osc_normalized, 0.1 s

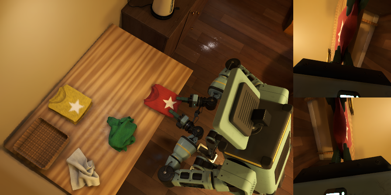R 518 -71 16, 91 33 -24, 22 8 97, 8. L 514 36 23, 95 -21 -22, -22 2 -98, 9. Base. Camera 517 583 1412, 12 -36 -92, -85 -53 10

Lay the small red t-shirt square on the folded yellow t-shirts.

[0.014, 0.002, 0.056, -0.001, 0.030, 0.001, 0.92, 0.012, -0.001, 0.055, -0.006, 0.029, 0.000, 0.89, 0.000, 0.000, 0.000]
